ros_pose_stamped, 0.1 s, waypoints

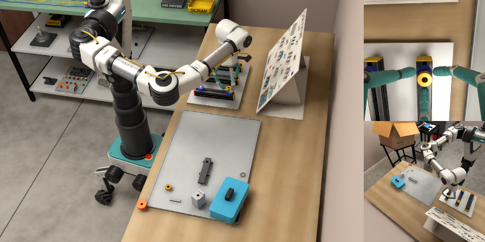R 518 50 76, -1 0 -100, -38 -92 1, 31, tips 0 -22 200, 19 11 200, -19 11 199. Base. Camera 1021 -1274 1375, -34 60 -72, 91 40 -9
pose: {position: {x: 0.5177, y: 0.0500, z: 0.0759}, orientation: {x: 0.981, y: -0.195, z: -0.002, w: 0.003}}
gripper: {position: 0.0312}
thumb: {thumb_x: 0.0000, thumb_y: -0.0219, thumb_z: 0.1997}
index: {index_x: 0.0191, index_y: 0.0112, index_z: 0.1997}
middle: {middle_x: -0.0189, middle_y: 0.0110, middle_z: 0.1992}
base: {forward: 0.0000, left: 0.0000, turn_left: 0.000}

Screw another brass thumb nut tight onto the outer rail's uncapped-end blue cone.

pose: {position: {x: 0.5177, y: 0.0495, z: 0.0764}, orientation: {x: 0.994, y: 0.113, z: -0.003, w: -0.001}}
gripper: {position: 0.0311}
thumb: {thumb_x: 0.0000, thumb_y: -0.0211, thumb_z: 0.1991}
index: {index_x: 0.0185, index_y: 0.0110, index_z: 0.1988}
middle: {middle_x: -0.0190, middle_y: 0.0110, middle_z: 0.1991}
base: {forward: -0.0001, left: -0.0006, turn_left: 0.000}
